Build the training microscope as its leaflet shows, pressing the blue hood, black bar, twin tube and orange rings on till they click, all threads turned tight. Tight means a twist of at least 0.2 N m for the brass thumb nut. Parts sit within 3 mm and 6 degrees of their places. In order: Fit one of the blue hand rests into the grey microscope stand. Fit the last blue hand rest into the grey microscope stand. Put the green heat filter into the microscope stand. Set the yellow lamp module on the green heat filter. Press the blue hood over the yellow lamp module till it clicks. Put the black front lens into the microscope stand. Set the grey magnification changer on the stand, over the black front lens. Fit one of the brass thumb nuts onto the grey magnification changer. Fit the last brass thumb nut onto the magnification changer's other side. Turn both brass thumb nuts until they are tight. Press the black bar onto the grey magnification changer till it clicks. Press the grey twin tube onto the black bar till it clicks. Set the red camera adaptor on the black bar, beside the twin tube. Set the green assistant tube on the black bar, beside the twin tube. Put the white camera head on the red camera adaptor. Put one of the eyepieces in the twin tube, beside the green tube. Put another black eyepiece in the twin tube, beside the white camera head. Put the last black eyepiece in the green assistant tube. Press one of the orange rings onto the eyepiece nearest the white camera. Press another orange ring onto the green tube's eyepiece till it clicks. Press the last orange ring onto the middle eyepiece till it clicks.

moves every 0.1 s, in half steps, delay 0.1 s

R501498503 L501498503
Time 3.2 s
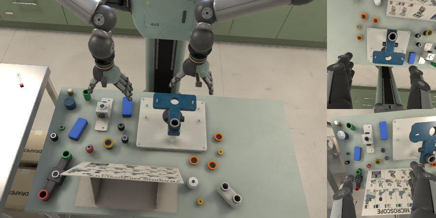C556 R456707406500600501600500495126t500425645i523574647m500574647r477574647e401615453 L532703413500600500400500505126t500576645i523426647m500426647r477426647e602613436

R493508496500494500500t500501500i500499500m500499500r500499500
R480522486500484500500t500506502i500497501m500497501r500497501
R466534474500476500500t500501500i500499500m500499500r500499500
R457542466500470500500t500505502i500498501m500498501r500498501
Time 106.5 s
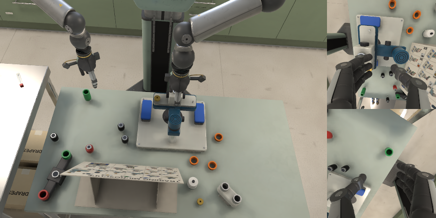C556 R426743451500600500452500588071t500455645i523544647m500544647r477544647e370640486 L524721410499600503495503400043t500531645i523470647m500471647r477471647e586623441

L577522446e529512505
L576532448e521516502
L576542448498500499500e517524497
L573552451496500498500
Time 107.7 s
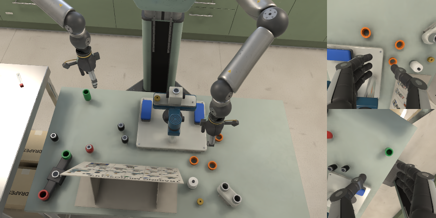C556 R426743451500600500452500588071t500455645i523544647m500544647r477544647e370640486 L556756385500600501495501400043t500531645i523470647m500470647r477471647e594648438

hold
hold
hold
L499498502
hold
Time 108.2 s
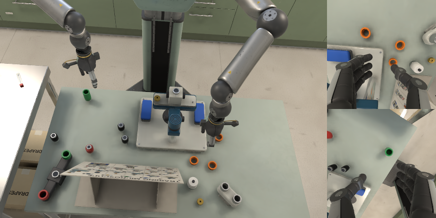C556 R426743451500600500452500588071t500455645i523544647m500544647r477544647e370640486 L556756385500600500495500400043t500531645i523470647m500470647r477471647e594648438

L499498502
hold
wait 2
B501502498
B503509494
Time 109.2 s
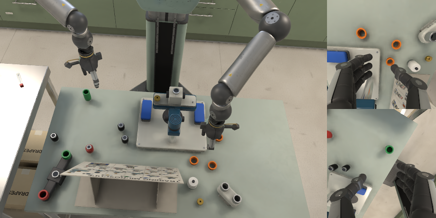C556 R431743451501600500456500590071t500455645i523544647m500544647r477544647e379640488 L558756379501600500491500400043t500531645i523470647m500470647r477471647e600648427

B522552465
B524556462
B525559459
B526560458
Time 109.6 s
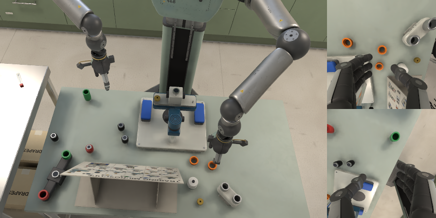C556 R445743448500600500466500594071t500455645i523544647m500544647r477544647e398640492 L563756363500600500480500402043t500531645i523470647m500470647r477471647e610648405

B525558460
B524556461
B522553463
B520548467
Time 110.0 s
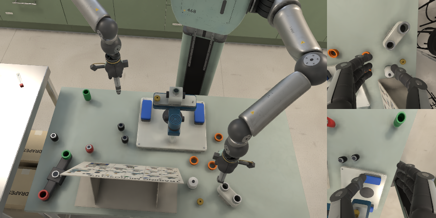C556 R459743443500600500478500598071t500455645i523544647m500544647r477544647e417640493 L565756344500600500468500405043t500531645i523470647m500470647r477471647e617648381

B517541472
B513532478
B509522485
B505512492
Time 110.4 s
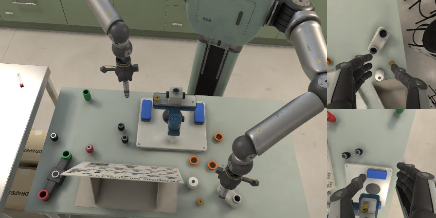C556 R468743439500600500486500599071t500455645i523544647m500544647r477544647e428640492 L566757332500600500460500408043t500531645i523470647m500470647r477471647e620648367

hold
hold
hold
hold
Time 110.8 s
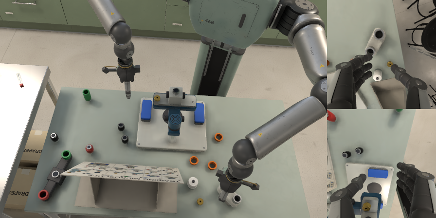C556 R468743439500600500487500599071t500455645i523544647m500544647r477544647e429640492 L565756331500600500460500409043t500531645i523470647m500470647r477471647e620648366

hold
hold
hold
hold
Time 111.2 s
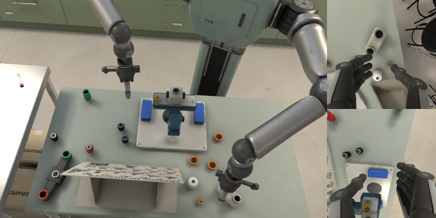C556 R469743439500600500487500599071t500455645i523544647m500544647r477544647e429640492 L565756331500600500460500409043t500531645i523470647m500470647r477471647e620648366

R522490495t500501500i500499500m500499500r500499500 L486510497500504500500
R548482488t500505500i500495500m500495500r500495500 L467522491500508500500
R568476480t500508500i500492500m500492500r500492500 L453536486500510500500
R583472476t500511500i500490500m500489500r500490500 L444548482499512502500
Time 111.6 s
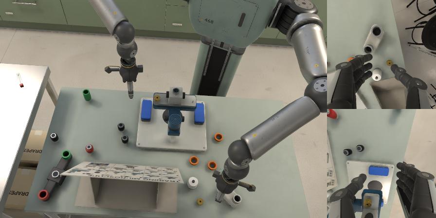C556 R475741437500600500487500599067t500457645i523541647m500541647r477541647e430637483 L560760330501600500456501410043t500531645i523470647m500470647r477471647e612652367

R590472475t500512500i500489500m500489500r500489500e535468406 L443554484499514502500
R589476477t500505499i500497499m500498499r500497499e540468408 L451552487497512501500
R581484479t500518496i500490498m500491498r500490498e543480416 L470548494497510501500e444558519
R569494482t500502500i500498500m500497500r500497500e540492428 L486542497
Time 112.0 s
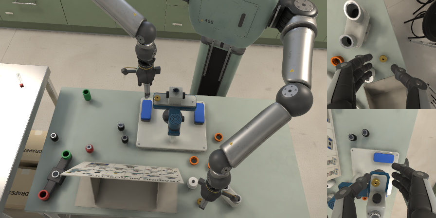C556 R494736431500600500487500599047t500467645i523532646m500532646r477531647e439631463 L549772326500600500448500415043t500531645i523470647m500470647r477471647e596663371

R546510489t500504500i500498500r500497500e526506451 L497526501500502500500
R522522495t500497502i500500501m500500501r500501501e514514471 L501510503
R506518501t500498501e503514488
R501508503
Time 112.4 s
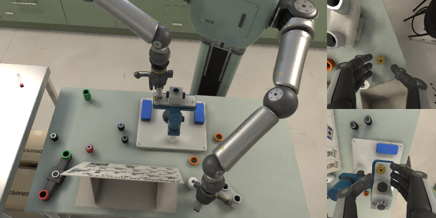C556 R502738429500600500487500599039t500472645i523528646m500528646r477528647e443632455 L548777326500600500446500416043t500531645i523470647m500470647r477471647e594667372

hold
hold
L504498502
hold
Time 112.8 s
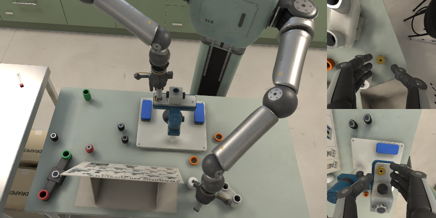C556 R502739429500600500487500599039t500471645i523528647m500528647r477529647e443633456 L547777326500600500446500416043t500531645i523470647m500470647r477471647e594667372

hold
hold
R500516500500502500500 L501514503499500502500
R501534498502502501500 L501530503
R501534498 L503538504501500503500
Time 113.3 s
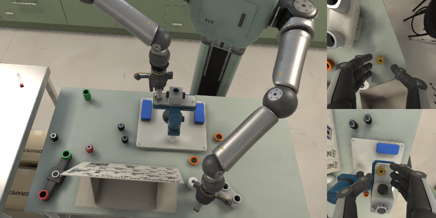C556 R501742429500600500488500599039t500471645i523528647m500528647r477529647e443636454 L547779326499600500446500416043t500531645i523470647m500470647r477471647e593670373

R502526501 L501534503
L502528505
R503502504 L503518504499500502500
hold
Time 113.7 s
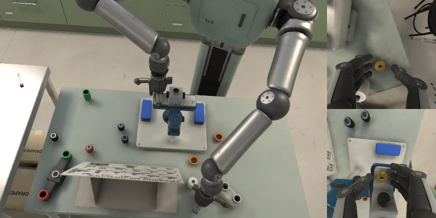C556 R501746428500600501488499599039t500471645i523528647m500528647r477529647e443638453 L547787326498600501446500416043t500531645i523470647m500470647r477471647e591675375

L504500502
Lt500498500i500502500m500503500r500502500
Lt500495500i500506500m500506500r500506500
Lt500491500i500509500m500510500r500509500
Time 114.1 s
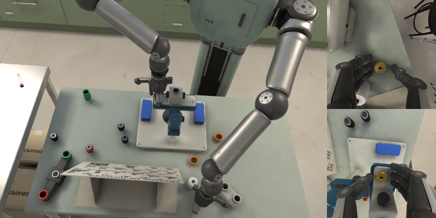C556 R501746428500600501488499599039t500471645i523528647m500528647r477529647e443638453 L547787326498600501447499416040t500530645i523472647m500472647r477473647e591675375

Lt500489500i500511500m500512500r500511500
Lt500498500i500501500m500502500r500501500
Lt500495499i500503499m500504499r500503499
Lt500494498i500503499m500504499r500503499
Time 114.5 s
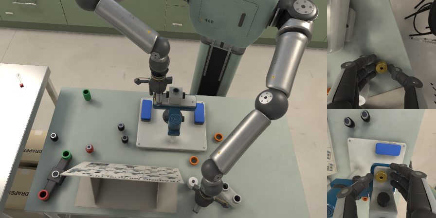C556 R501746428500600501488499599039t500471645i523528647m500528647r477529647e443638453 L547787326498600501446499416026t500523645i523479647m500479647r477480647e591675375

hold
hold
Lm500505499
Li500501500r500501500
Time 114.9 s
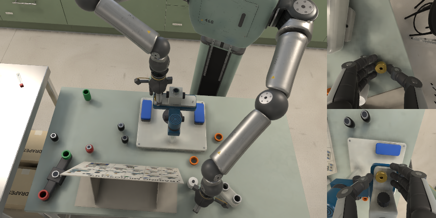C556 R501746428500600501488499599039t500471645i523528647m500528647r477529647e443638453 L547787326498600501446499416023t500520644i523483646m500480647r477484646e591675375

hold
hold
Li500501500
hold
R501500498
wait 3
L502472510
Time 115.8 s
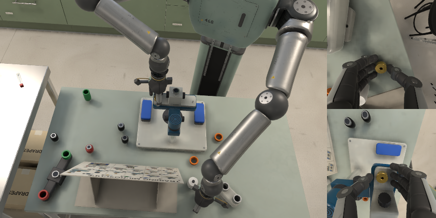C556 R501747428500600501488499599039t500471645i523528647m500528647r477529647e443638453 L547787326498600501446499416023t500520644i523483646m500480647r477484646e591675375

L501444521500498500500
L499428544500494500500
L498426572501492498500
R503498504 L496428587501492498500
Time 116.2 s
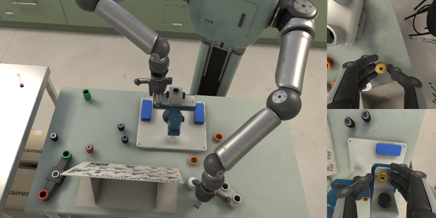C556 R501747428500600501488499599039t500471645i523528647m500528647r477529647e443638453 L547776333498600500449499414023t500520644i523484646m500480647r477484646e603663369

L495436593503494499500
L492442598503494499500m500506498r500501500
L493448597503492499500
L492450598503492499500
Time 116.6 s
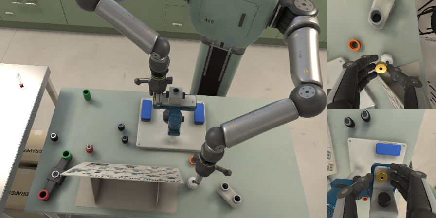C556 R502747428500600501488499599039t500471645i523528647m500528647r477529647e443638453 L546762353499600500454500411022t500520644i523484646m500480647r477484646e611655367

L493452601503492499500e501474498
L493454601503494499500
L493454601503494499500
L494456604501492498500e476466504
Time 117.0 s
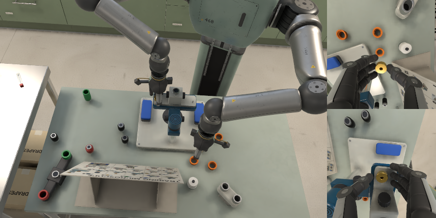C556 R502747428500600501488499599039t500471645i523528647m500528647r477529647e443638453 L544752375499600501459501409022t500520644i523484646m500480647r477485646e611650367

L492458603501492498500e460454509
L493460601503494499500e455448514
L491460605503494499500e453460515
R502498501 L493464606503492499500e450478516
